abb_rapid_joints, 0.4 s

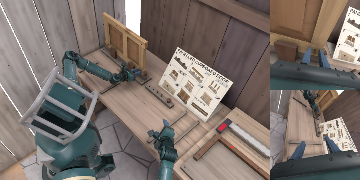R joints 82 44 -75 110 -73 40 -85, 462 10 224, 16 87 -46, 53 32 79, 67. L joints 71 94 -103 111 -22 -46 -57, 477 561 90, 87 44 -24, 46 -88 7, 26. Torso joints 322. Base. Camera 206 -525 1170, 14 64 -75, 98 -21 1
T_ROB_R: MoveAbsJ [81.7,44.0,-75.5,110.0,-72.9,40.2,-84.6], vmax, fine, tool0;
T_ROB_R: g_MoveTo 66.9;
T_ROB_L: MoveAbsJ [71.3,93.7,-103.3,110.8,-21.6,-46.0,-57.1], vmax, fine, tool0;
T_ROB_L: g_MoveTo 25.6;
Set_torso [322.1];
Set_base [0.0,0.0,0.0];

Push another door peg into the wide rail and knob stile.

T_ROB_L: MoveAbsJ [69.4,98.2,-104.3,118.4,-24.4,-49.9,-55.9], vmax, fine, tool0;
